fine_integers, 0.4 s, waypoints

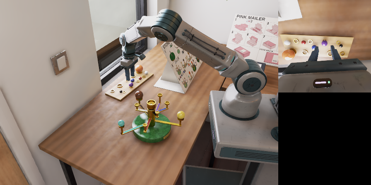R 596 -242 86, 0 0 -100, 32 95 0, 41. Base. Camera 338 831 758, 16 -80 -58, -98 -17 -3
59631,-24248,8650,5138,30973,4,4061,0,0,0

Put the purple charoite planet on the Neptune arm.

59598,-24231,3313,5136,30975,0,4061,16,2,-2
